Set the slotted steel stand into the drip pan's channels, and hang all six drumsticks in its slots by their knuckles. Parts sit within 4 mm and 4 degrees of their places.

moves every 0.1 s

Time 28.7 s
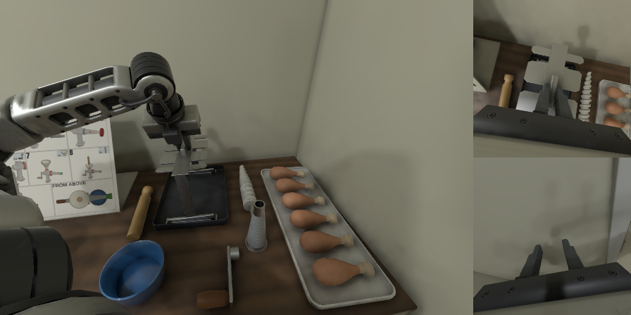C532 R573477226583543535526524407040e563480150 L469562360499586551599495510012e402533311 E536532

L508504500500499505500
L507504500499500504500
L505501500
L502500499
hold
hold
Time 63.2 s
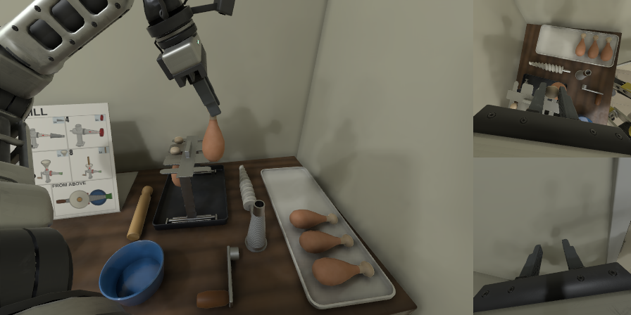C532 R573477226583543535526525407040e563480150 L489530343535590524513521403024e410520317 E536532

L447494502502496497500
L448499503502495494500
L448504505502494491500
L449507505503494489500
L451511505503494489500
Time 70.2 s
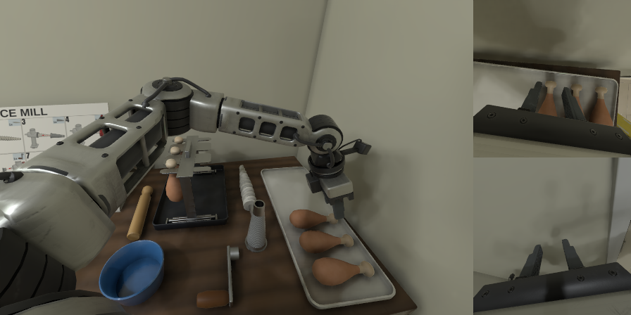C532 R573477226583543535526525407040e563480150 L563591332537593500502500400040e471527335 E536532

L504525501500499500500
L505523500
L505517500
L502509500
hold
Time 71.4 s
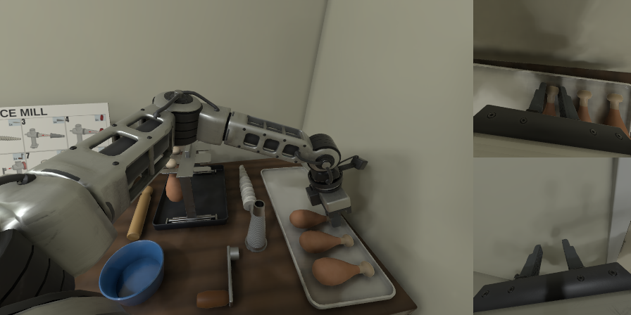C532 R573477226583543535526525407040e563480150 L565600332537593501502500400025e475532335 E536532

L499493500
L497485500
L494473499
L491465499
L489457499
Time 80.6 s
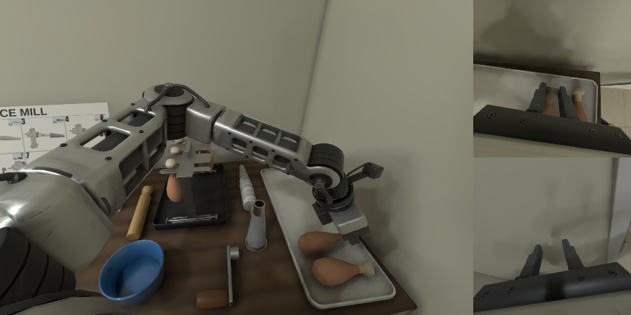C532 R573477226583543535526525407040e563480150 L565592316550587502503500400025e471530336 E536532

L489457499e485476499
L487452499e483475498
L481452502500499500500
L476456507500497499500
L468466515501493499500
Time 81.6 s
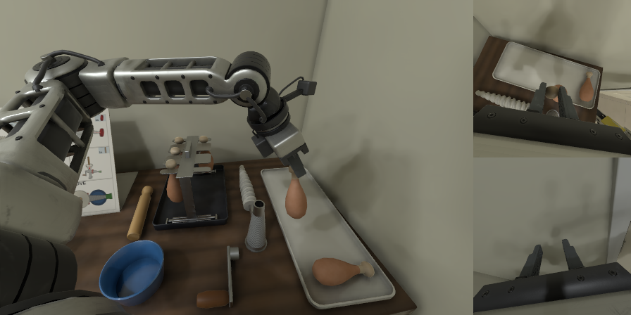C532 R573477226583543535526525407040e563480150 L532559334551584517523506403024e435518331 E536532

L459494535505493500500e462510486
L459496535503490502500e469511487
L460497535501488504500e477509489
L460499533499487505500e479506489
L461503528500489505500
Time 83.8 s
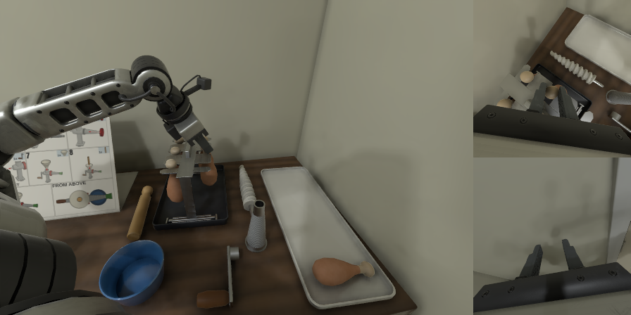C532 R573477226583543535526525407040e563480150 L482563362532585541551521416024e401535311 E536532

hold
L499500500500500500513
L500499500
L500498499
hold
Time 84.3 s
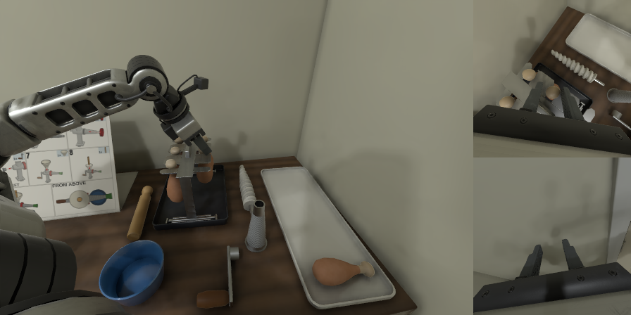C532 R573477226583543535526525407040e563480150 L481562361532585541551521416037e400535310 E536532

hold
hold
hold
hold
hold
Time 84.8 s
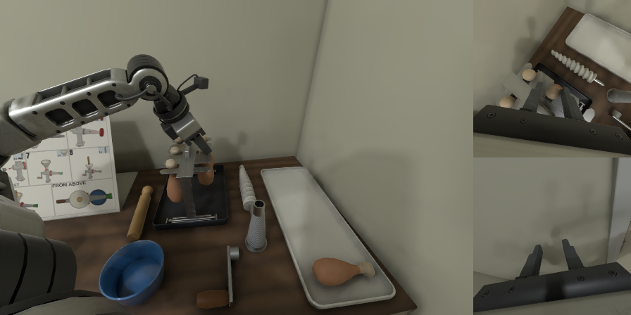C532 R573477226583543535526525407040e563480150 L481562361532585541551521416037e400535310 E536532

hold
hold
hold
L499493499
L498484497
L502476491499502501500
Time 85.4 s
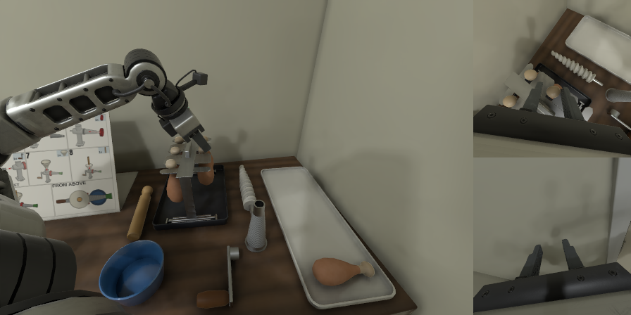C532 R573477226583543535526525407040e563480150 L481559361533585541551521416037e401535310 E536532

L509474484497504502500
L524481475493508504500
L537491468491511505503
L544499467492511504500e528475522
L545504468494509502500e528477519
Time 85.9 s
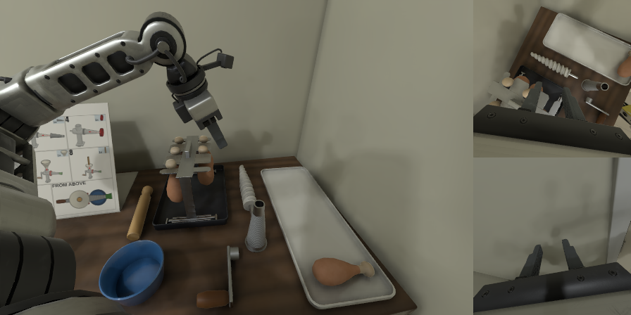C532 R573477226583543535526524407040e563480150 L495551347532591526536514408040e411525319 E536532

L545509471497507499500e528483517
L546514474500505497500e528487516
L547516475501504496500e529487515
L546517475501504495500
L544519474501504496500
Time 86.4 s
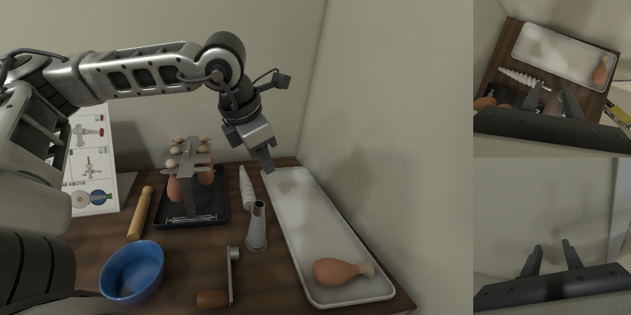C532 R573477226583543535526525407040e563480150 L517557334537590522528511405040e428517328 E536532

L543520472501504496500
L541521471500504497500
L539522470500504498500
L539523470500504498500e547497507
L539524470499504498500
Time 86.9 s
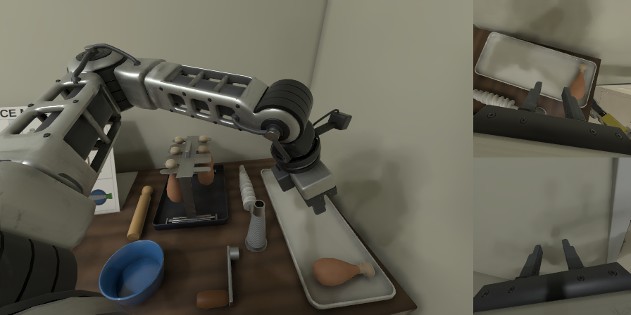C532 R573477226583543535526524407040e563480150 L542570316543588519521511403040e452515334 E536532

L538526471498505498500
L538527473497506498500
L535526478495507497500
L530524482494507497500e526516499
L522519488496506497500
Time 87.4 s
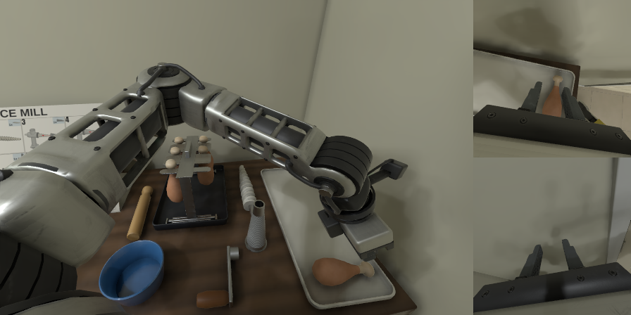C532 R573477226583543535526524407040e563480150 L561584302548587507510503401040e474522334 E536532

L515513492497504498500
L507506496
L502502499
L500500501500500499500
hold
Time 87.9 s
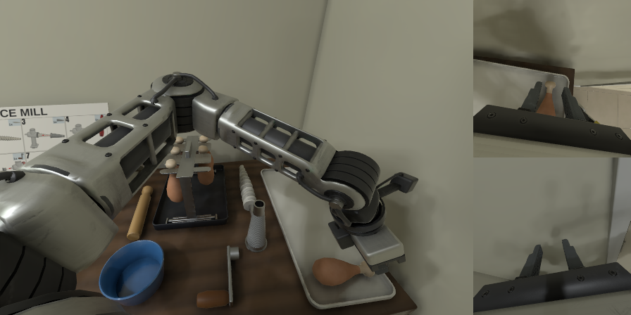C532 R573477226583543535526525407040e563480150 L565588300550587503507500400040e477525334 E536532

hold
L501506500500501500500
L503514500500502500500
L506521500500503500500
L507524501500503500500
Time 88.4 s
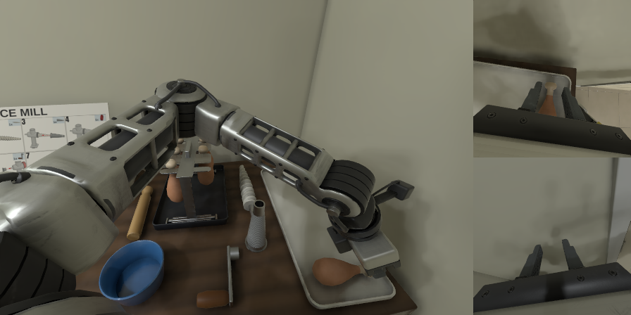C532 R573477226583543535526525407040e563480150 L567593300550586502504500400040e478528334 E536532

L506522501500502500500
L505516500
L503509500
L501503500
hold
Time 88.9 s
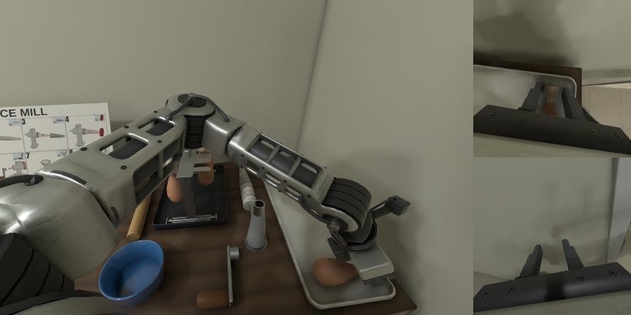C532 R573477226583543535526525407040e563480150 L569600301550587501502500400040e480533334 E536532

L500499500500500500482
hold
hold
hold
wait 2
L498492500
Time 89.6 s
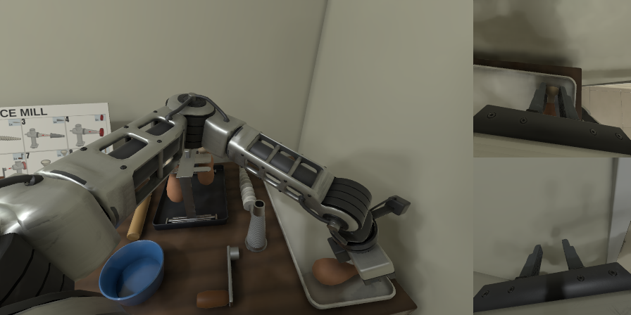C532 R573477226583543535526525407040e563480150 L569600300550586501502500400025e480533334 E536532

L496483500
L494471499e491479501
L491461498
L488453499
L485449500
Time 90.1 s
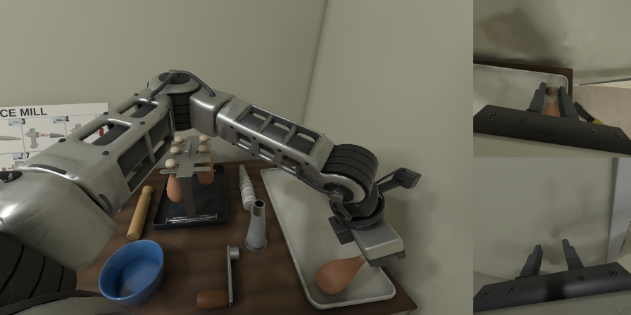C532 R573477226583543535526525407040e563480150 L565583300550586501502500400025e475523334 E536532

L482450507
L479454516499500500500
L475462528498499499500e461489500
L472471536499498499500
L469481542501496501500
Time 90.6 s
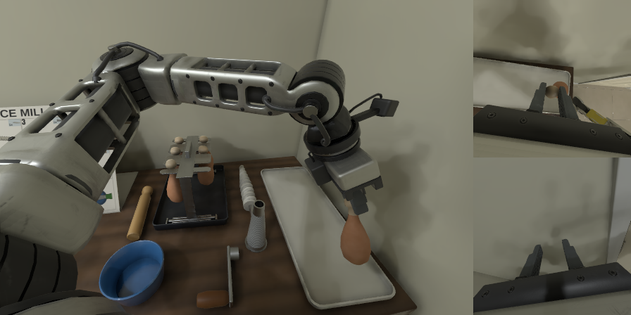C532 R573477226583543535526525407040e563480150 L552561311551586501503499400024e456515334 E536532

L466489544503495504500
L463493543505495504500
L460495541506495502500
L457496537507495500500e457507489
L456496534507496499500
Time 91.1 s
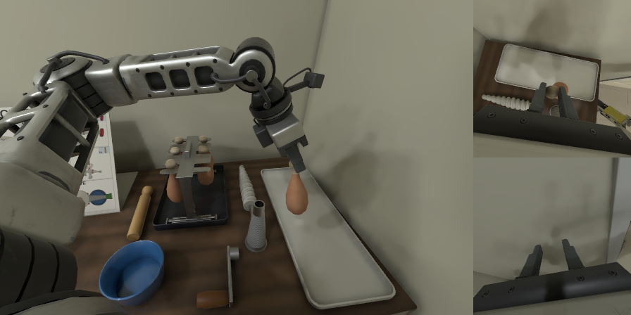C532 R573477226583543535526525407040e563480150 L532557334547587513513508401024e434519331 E536532

L456498527506498499500
L456502521505499499500
L457506515505500500500
L458509510504501501500
L460511506503501502500
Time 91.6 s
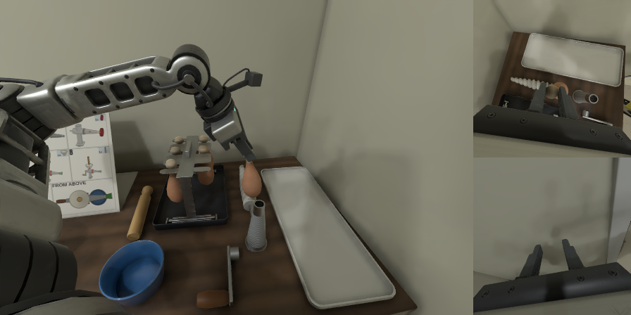C532 R573477226583543535526525407040e563480150 L508558345548585522514518403024e412528321 E536532

L462511504502501502500
L470508503501501502500
L480506502501501502500
L490503501
hold
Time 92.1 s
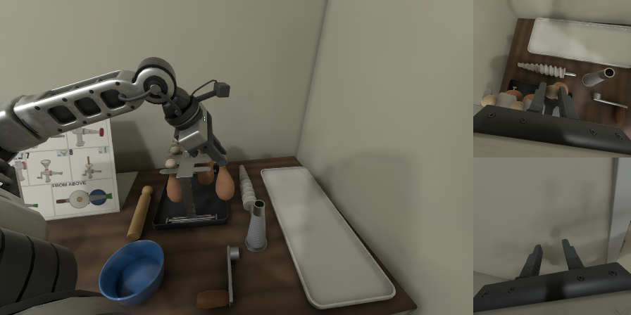C532 R573477226583543535526525407040e563480150 L494562346546586524512521403024e402534312 E536532

hold
hold
L498500500500500502500
L495500500499500505500
L490500499499500506500
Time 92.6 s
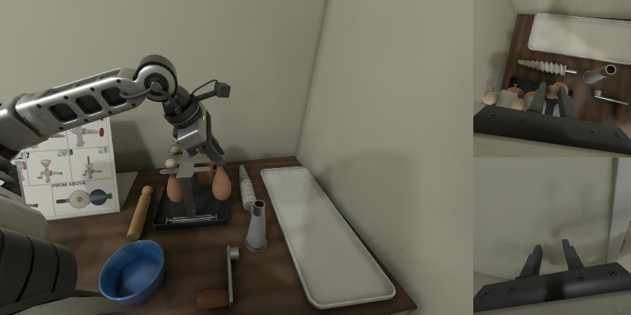C532 R573477226583543535526525407040e563480150 L493562346542588523511521403024e403533313 E536532

L485500498499500506500
L481500498500500504500
L481500498
L484500498
L489501499
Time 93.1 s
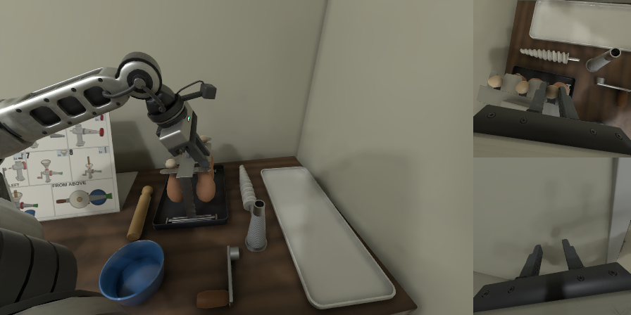C532 R573477226583543535526525407040e563480150 L483563345538590523510521403024e399536308 E536532

L494501500
L498500500500500500513
hold
L500498499
hold
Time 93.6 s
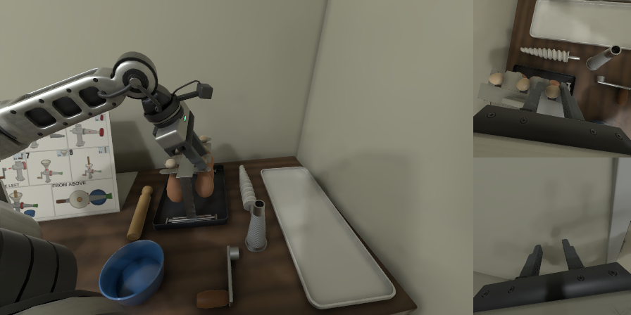C532 R573477226583543535526525407040e563480150 L482562345538590523510521403037e398536307 E536532

hold
hold
hold
hold
hold
L500499500
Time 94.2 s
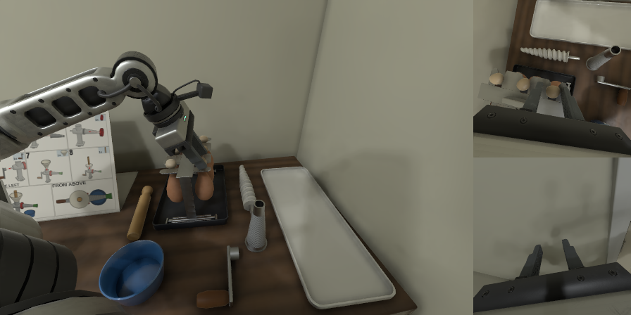C532 R573477226583543535526525407040e563480150 L482562345538590523510521403037e398536307 E536532

L499494500
L498488499
L495480496
L490475492
L481475484
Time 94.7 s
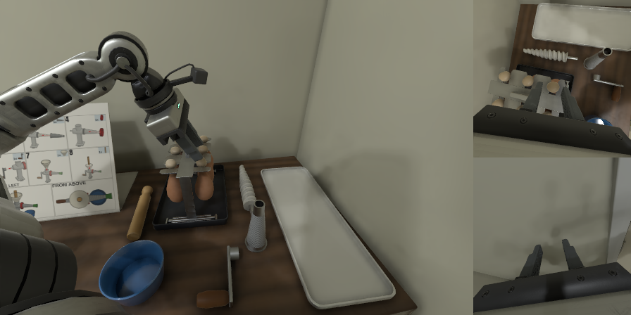C532 R573477226583543535526525407040e563480150 L480554343538590523510521403037e398536307 E536532

L472479477
L468482473e489516481
L468483473e492516484
L472485476e495514488
L476488480e496510490
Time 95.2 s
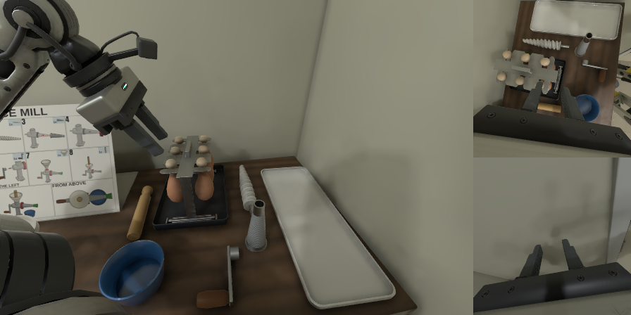C532 R573477226583543535526524407040e563480150 L464544330538589524510521403037e393543299 E536532

L483491486
L488494490
L494497495
hold
hold
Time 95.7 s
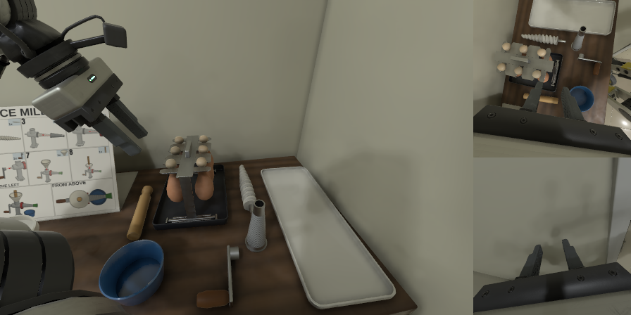C532 R573477226583543535526525407040e563480150 L459541326538590523510521403037e392545296 E536532

hold
hold
hold
hold
hold
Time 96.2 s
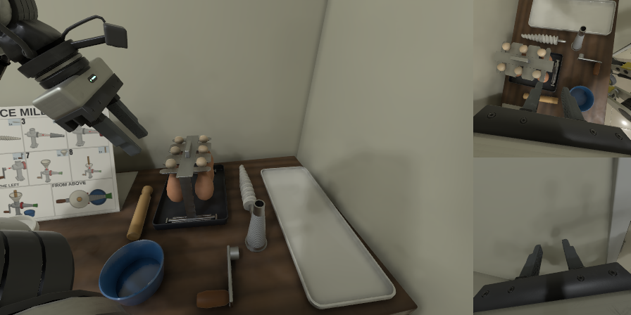C532 R573477226583543535526525407040e563480150 L459541326538590523510521403037e392545296 E536532

hold
hold
hold
hold
hold
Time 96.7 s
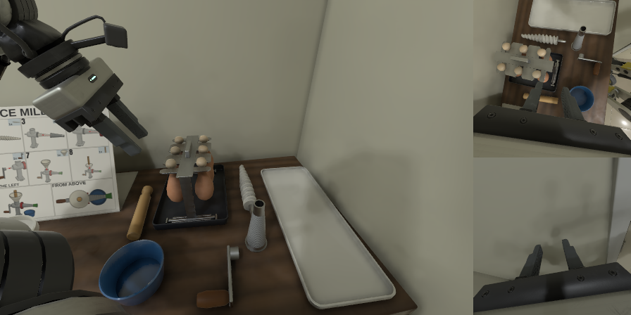C532 R573477226583543535526525407040e563480150 L459541326538590523510521403037e392545296 E536532

done
